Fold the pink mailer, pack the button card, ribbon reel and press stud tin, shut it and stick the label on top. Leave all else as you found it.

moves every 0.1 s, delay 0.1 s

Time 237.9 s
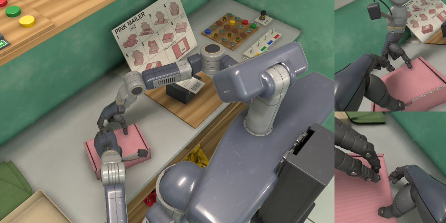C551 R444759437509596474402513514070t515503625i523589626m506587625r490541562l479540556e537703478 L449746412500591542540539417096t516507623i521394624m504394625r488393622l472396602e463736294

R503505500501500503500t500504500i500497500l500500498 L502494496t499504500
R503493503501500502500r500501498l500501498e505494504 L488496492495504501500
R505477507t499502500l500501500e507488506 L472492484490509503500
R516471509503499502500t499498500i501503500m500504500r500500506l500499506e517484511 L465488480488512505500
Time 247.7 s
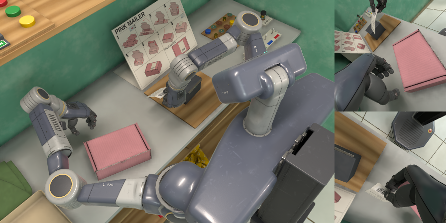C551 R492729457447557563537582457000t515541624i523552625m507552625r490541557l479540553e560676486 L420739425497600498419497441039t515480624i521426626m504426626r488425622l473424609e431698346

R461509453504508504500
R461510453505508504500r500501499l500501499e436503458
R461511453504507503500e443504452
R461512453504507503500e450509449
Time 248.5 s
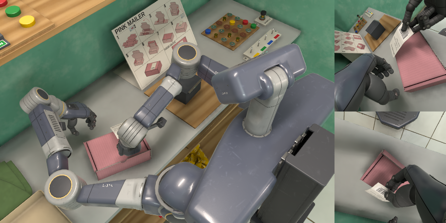C551 R457738417460543581520590462000t515541624i523552625m507552625r490543556l478542551e509680447 L420739425497600498419497441039t515480624i521426626m504426626r488425622l473424609e431698346

R501500501
hold
hold
hold
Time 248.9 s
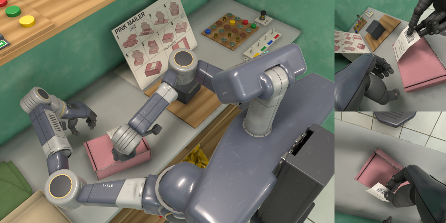C551 R455739415461542582519591462000t515541624i523552625m507552625r490543556l478542551e508681444 L420739425497600498419497441039t515480624i521426626m504426626r488425622l473424609e431698346

R501509500 L521504506
R502519501t500512495 L541509514
R502522502 L549510517e501509503
R502521502 L548512516e502509503
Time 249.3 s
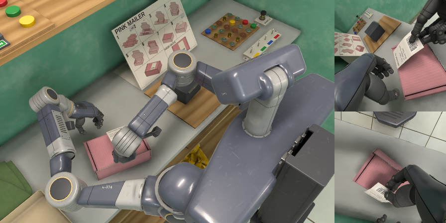C551 R455743415461542582519591462000t515541624i523552625m507552625r490543556l478542550e507683444 L428741428497600498419497441039t515480624i521426626m504426626r488425622l473424609e431701346

R502522502 L540520512e503514503
R501520501 L530527507e503516502
R501513500500499500500 L516519503
L506506501
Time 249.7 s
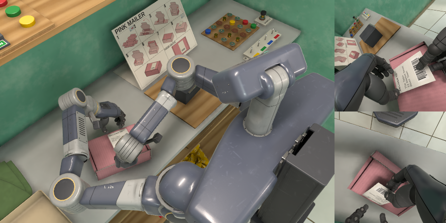C551 R455752416461542582519591462000t515541624i523552625m507552625r490543556l478542550e507688444 L445750434497600498419496441039t515480624i521426626m504426626r488425622l473424609e432706347

L502499500
hold
hold
hold
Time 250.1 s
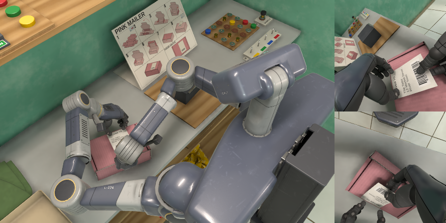C551 R455754415460542581519591462000t515541624i523552625m507552625r490543556l478542550e507689444 L447752434497600498419497441039t515480624i521426626m504426626r488425622l473424609e432707347

R501499501
R502499501 L502499501
R502499501
hold
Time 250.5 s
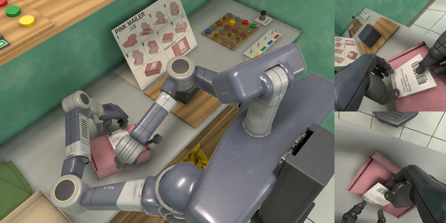C551 R455754416460542581519591462000t515541624i523552625m507552625r490543556l478542550e507689444 L446751434497600498419497441039t515480624i521426626m504426626r488425622l473424609e432707347

hold
hold
R503499497 L501502499
R504499494 L502505499
R504500495 L502508499
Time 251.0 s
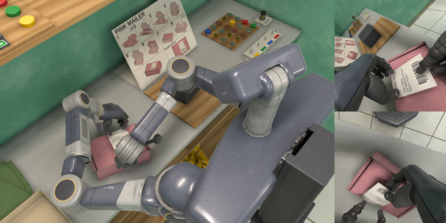C551 R456753415460542581519591462000t515541624i523552625m507552625r490543556l478542550e507689444 L446752434497600498419497441039t515480624i521426626m504426626r488425622l473424609e432707347

L502508499
L501509499
R501499500 L502510499
R501499500 L502510499
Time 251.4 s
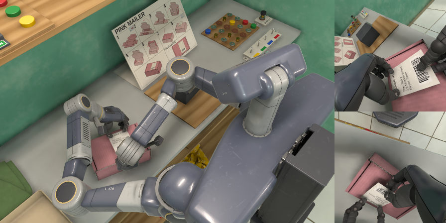C551 R456754414460542581519591462000t515541624i523552625m507552625r490543556l478542550e507689444 L447756434497600498419497441039t515480624i521426626m504426626r488425622l473424609e433709346

L501509499
Rt499512496m499495498 L500510499i500499500m500499500
hold
Li500498501m500498501
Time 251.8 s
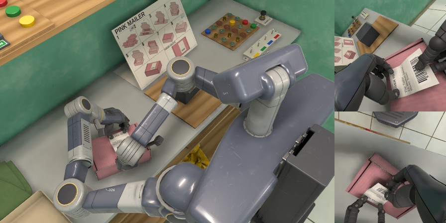C551 R456753414460542581519591462000t515541624i523552625m506552625r490543556l478542550e507689444 L447757434498600499419498441037t515480624i521428625m504428625r488425622l473424609e433711346

Li500497501m500497501
Rt500509497i499495498m500496498
Rt500503499i500498499m500499499
R501498500t500499500i500501500m500501500 Li500496501m500496501
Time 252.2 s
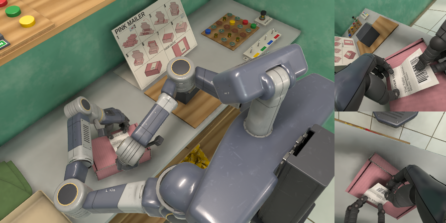C551 R456753414460542581519591462000t514541624i523552625m506552625r490543556l478542550e507689444 L447757434499600500419499441037t515480624i521428625m504428625r488425622l473424609e433711346

Rt500498500i500502500m500502500
Rt500497500i500503500m500503500 Lm500496502
Rt500496500i500504500m500504500 Li500496502
Rt500489500i501513499m500513499r500500503l500498504
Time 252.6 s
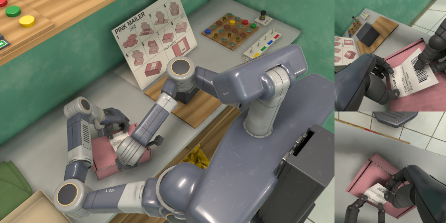C551 R456753414460542581519591462001t515539624i524554626m506555626r490543556l478542550e507689444 L447757434499600500419499441038t515480624i521427625m504427624r488425622l473424609e433711346

Ri500513499m500512499r500499504l500499503 L501509499m499496502
Ri500513499m500508500r500498507l501498506
Ri499504500m500506501r500499504l501499502 Li500495501
Ri500499500m500507501r500501504l501498503 Lm500495502
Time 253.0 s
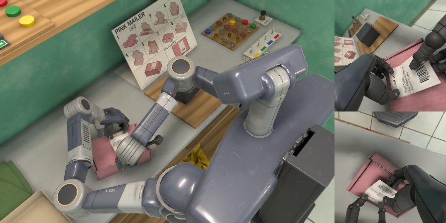C551 R456753414460542582519591462021t515529624i524568625m506562624r490541560l478540554e507689444 L447757434499600500419499441038t515480624i521428626m504427625r488425622l473424609e433711346

R501501499i500496501r500500502l501499503
R501500499m500508502r500500502 Li500494501
R501499499m500508502
R502498499m500508502r500499501l500500501
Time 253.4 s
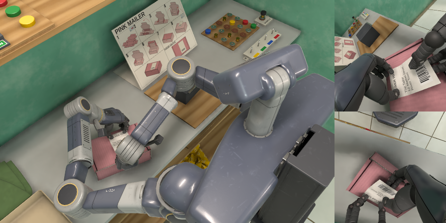C551 R456752414460542581519591462022t515528624i524567625m506564624r490541564l479539558e507688444 L447757434499600500419499441038t515480624i521428626m504427625r488425622l473424609e433711346

R502497498r500499501 Li500493500
R503495496
R505495492m500502500r500500501
R507495487m500498500 Lm499495502
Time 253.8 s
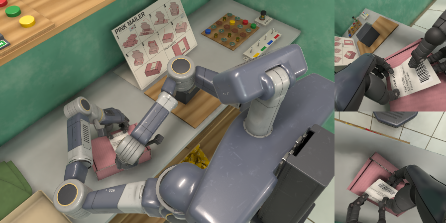C551 R456751414460542582519591462026t515528624i524568626m506571626r490540565l479538559e507688444 L447757434499600500419499441038t515480624i521427625m504427625r488425622l473424609e433711346

R509495480i499496498m500495499 Lm499494502
R513495476i499496498e495496486
R525492479e498493493 Li499496501
R535488488i500500501e502493504 Lt500497500i500499501m500499501
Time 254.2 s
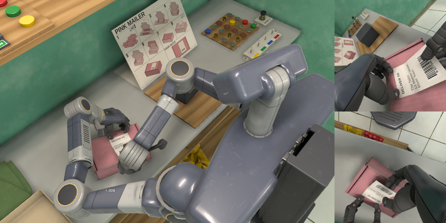C551 R460749407460542581519591462023t515528624i523565625m506567625r490540566l479539559e505687440 L447757433499600500419499441040t515480624i521424625m504426625r488425622l473424609e433712346

R540486498i500501501e505491511 Lt500493499i500504500m500502500
R540484504e507487514 Lt501489498i500506499m501504499
R540482507e509477513 Lt500503500i500502500m500499500
R539481508e510473511 Li500501501m500497501
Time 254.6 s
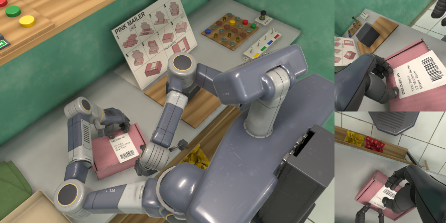C551 R477743404460542581519591462023t515528624i523566626m506567625r490540566l479539559e507682443 L448757434499600500419499441032t515474623i521426625m504428624r488425622l473424609e433712346

R539482508e512469509
R537484508e512473508 Lt500503501m500496502
R523490506
hold
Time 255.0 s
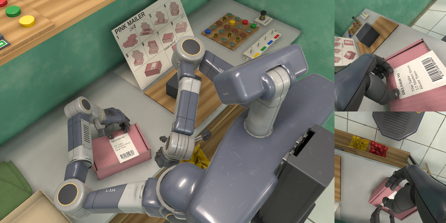C551 R494735408459542581519591462023t515528624i523566626m506567625r490540566l479539559e512670448 L448757434499600500419499441039t515480624i521425625m504427625r488425622l473424609e433712346

R500500500 Lm500496501
Li499501501
hold
Li499502501m500496501
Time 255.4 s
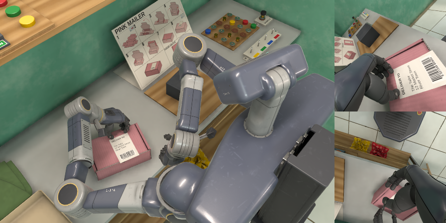C551 R495734408460542581519591462023t515528624i523566626m506567625r490540566l479539559e512669448 L447757434499600500419499441039t515480624i521425625m504427625r488425622l473424609e433712346

hold
R500501501
hold
hold
hold
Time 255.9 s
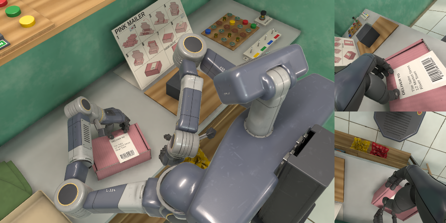C551 R495735408460542581519591462023t515528624i523566626m506567625r490540566l479539559e512669448 L448757434499600500419499441040t515480624i521426626m504425625r488425622l473424609e433712346

L498504498
L499499498m500499501
L500496498e498493499
L502494495i500503499
L507495488i501500499m500502500
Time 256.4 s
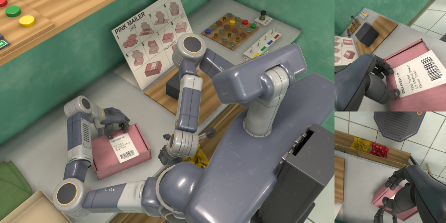C551 R495735408460542581519591462023t515528624i523566626m506567625r490540566l479539559e512670448 L447757433498600498419497441040t515480624i520427626m504424626r488425622l473424609e433710346

L510498484m500502499
L508502488
L504504494i500499500
L501504498
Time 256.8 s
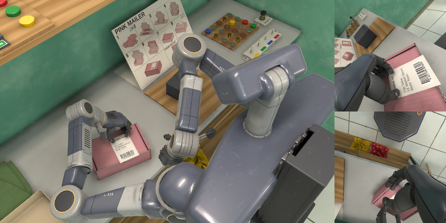C551 R495735408460542581519591462023t515528624i523566626m506567625r490540566l479539559e512669448 L450756428497600498419497441039t515480624i521427625m504426625r488425622l473424609e432711340

L501503500
hold
L502501500
hold
hold
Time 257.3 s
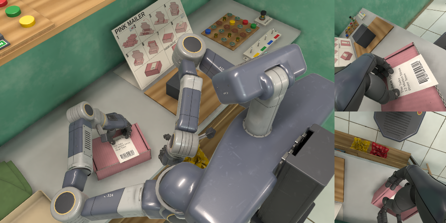C551 R495735408460542581519591462023t515528624i523566626m506567625r490540566l479539559e512669448 L450757428497600498419497441039t515480624i521427625m504427625r488425622l473424609e433712340

L501500500
hold
hold
R502499500
hold
R502500500 Lm500499501
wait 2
L500500503
L499500505
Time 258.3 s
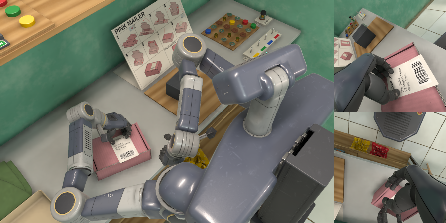C551 R495735408460542581519591462023t515528624i523566626m506567625r490540566l479539559e512669448 L450757428497600498419497441039t515480624i521426625m504427625r488425622l473424609e433712340

L498500506
L498500506
L498500506
L499501506m500498501
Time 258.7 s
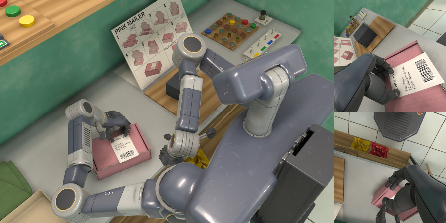C551 R495735408460542581519591462023t515528624i523566626m506567625r490540566l479539559e512669448 L448757430497600498419497441039t515480624i521426625m504426625r488425622l473424609e433711342

L500500504
hold
Lm500498500
hold
R498501499499500500500t500495500i500505500m500504500 L501500500
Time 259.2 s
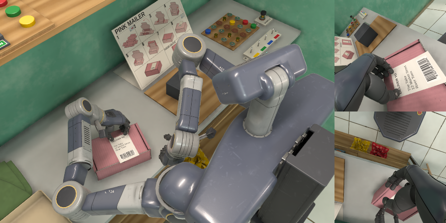C551 R495735408460542581519591462023t515528624i523566626m506567625r490540566l479539559e512669448 L448757432497600498419497441039t515480624i521426625m504426625r488425622l473424609e433711344

R483510497493500497500t500491500i500509500m500509500 L501496500e499495501
R467520495488500494500m500508500 L498493498e498492500
R460525494485500493500 L484493487m500501500
R459526494485500493500 L469495473
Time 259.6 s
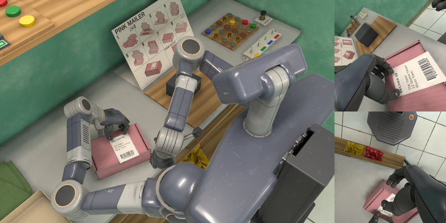C551 R485741406464554576524584451039t515520624i523574626m506575625r490540566l479539559e512674450 L446755431497600498419497441040t515480624i521426625m504425625r488425622l473424609e432709344

R459525497485500493500e499525506 L467499466e500501474
R460526500485500494500e499525504 L473503466e501502475
R462526509486500494500e500526505 L486506479e501502486
R466525516488499495500e501524504 L497507494
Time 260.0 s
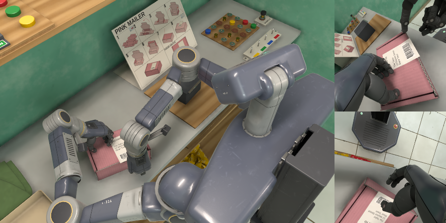C551 R467754405471574561533568434041t515519624i523575626m506575625r490540566l479539559e511686452 L433756416497600498419497441039t515480624i521426625m504426625r488425622l473424609e432710333

R481515513493499498500 L501506501
R495504504 L502505501
L501504500
R501499499500500500500
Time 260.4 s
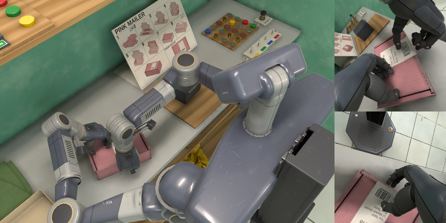C551 R459760409474580554535560429041t515519624i523575626m506575625r490540566l479539559e511692453 L433758416498600499419497441038t515480624i521427625m504428625r488425622l473424609e433711332

R501500500
Li500498501m499498501
R501499501
R500498504500504500500
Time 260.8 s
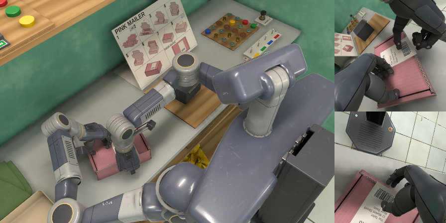C551 R459760409474580554535560428041t515519624i523575626m506575625r490540566l479539559e511692453 L433758416498600499419498441038t515480624i521427625m504427625r488425622l473424609e433711332

R498497507500507500500 L501504500m500497501
R499494506500505500500
R500492502 Li500497500
R501492500
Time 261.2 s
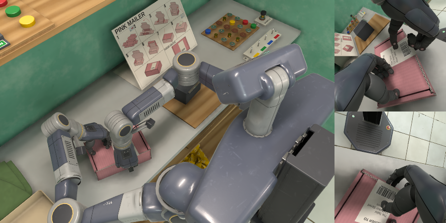C551 R459758411478580556531560426041t515519624i523575626m506576625r490540566l479539559e512692454 L433758416498600499419498441038t515480624i521427625m504427625r488425622l473424609e433711332

R501493500
R501494501 Lm500497502
R501495502
R500496502
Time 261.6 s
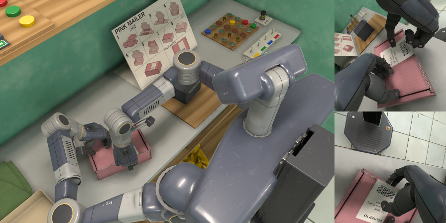C551 R459755411478580556531560426041t515519624i523575626m506576625r490540566l479539559e512691454 L433758416498600499419498441039t515480624i521427625m504427625r488425622l473424609e433711332

R499496503m500499500 Li500497501
R499497504m500498500 Lm500496502
R499498505
R498498506m500495499
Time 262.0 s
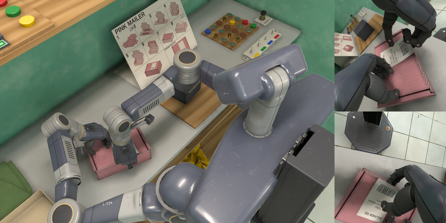C551 R458754411478580556531560426043t515519624i523575626m506579626r490540566l479539559e512690454 L433757416498600499419498441039t515480624i521426626m504426625r488425622l473424609e433711332

R497499507m500493499
R497499508500501501500 Li500498500
R497499508m499489498
R497499506m498488498
